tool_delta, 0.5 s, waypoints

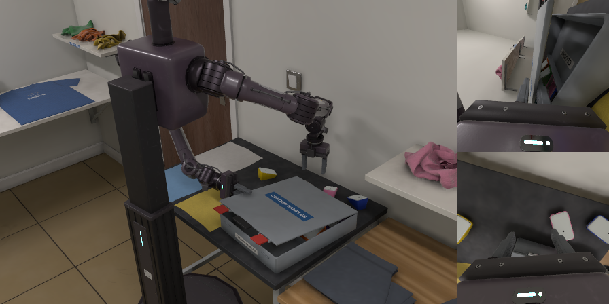R 290 1039 1732, 0 100 0, 86 0 -51, 72. L 11 1025 1545, 77 4 -64, -12 99 -8, 13. Base. Camera 1137, -3 48 88, 100 6 0

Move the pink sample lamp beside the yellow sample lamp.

R481581538500500471500 L500500500500500500499 B500500500
